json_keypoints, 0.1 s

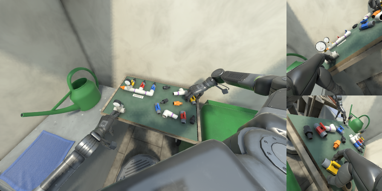R 350 -526 36, 1 0 -100, 24 97 0, 51, tips 15 14 124, 24 80 125, 7 80 125, -10 40 66, -21 39 59. L 379 46 17, 35 -23 -91, -75 50 -42, 96, tips 15 12 123, 23 -106 124, 6 -106 125, -10 -40 66, -22 -39 60. Base. Head -20 49. Camera 64 -30 599, 61 -23 -76, -35 -94 0
{"right": {"points": [348.8, -525.6, 156.4, 341.3, -560.1, 36.4, 358.1, -491.6, 36.4], "thumb": [15.3, 14.2, 124.3], "index": [23.9, 79.6, 125.3], "middle": [6.5, 80.0, 125.1], "ring": [-9.6, 40.1, 66.1], "little": [-21.1, 38.7, 59.2]}, "left": {"points": [337.2, 74.6, 125.5, 335.3, 75.7, -7.8, 422.8, 17.1, 41.0], "thumb": [15.1, 12.3, 123.0], "index": [23.2, -105.6, 124.3], "middle": [6.0, -106.2, 125.3], "ring": [-9.7, -40.4, 66.4], "little": [-21.7, -39.2, 60.1]}, "base": [0.0, 0.0, 0.000], "head": [-0.357, 0.863]}

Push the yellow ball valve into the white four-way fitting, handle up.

{"right": {"points": [348.2, -525.2, 159.7, 340.6, -559.9, 39.8, 357.4, -491.2, 39.7], "thumb": [15.4, 14.2, 124.3], "index": [23.9, 79.8, 125.3], "ring": [-9.7, 40.1, 66.2], "little": [-20.9, 38.8, 59.2]}, "left": {"points": [337.0, 74.9, 125.6, 335.1, 76.0, -7.7, 422.5, 17.5, 41.1], "thumb": [15.0, 12.0, 123.1], "index": [22.6, -105.7, 124.2], "middle": [5.5, -106.2, 125.3], "ring": [-9.7, -40.6, 66.6], "little": [-21.4, -39.5, 60.4]}}
